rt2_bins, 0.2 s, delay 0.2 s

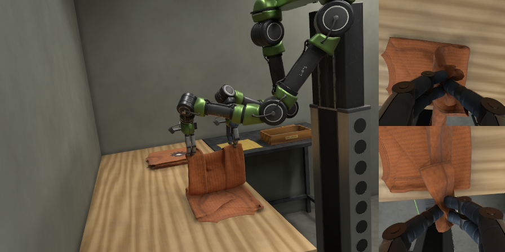R 340 -135 235, 0 0 -100, -10 -100 -1, 0, tips 0 -5 144, 12 11 146, -12 12 146. L 545 -155 234, 0 1 -100, -11 -99 -1, 0, tips 0 10 144, 12 -1 146, -12 -1 145. Base. Camera 928 1213 646, -27 -94 -20, -95 30 -12

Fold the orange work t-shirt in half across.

0 129 143 117 123 129 128 255 128 128 128 128 128 128 128 128 128 130 143 117 124 128 128 255 128 128 128 128 128 128 128 128 128 128 128 128
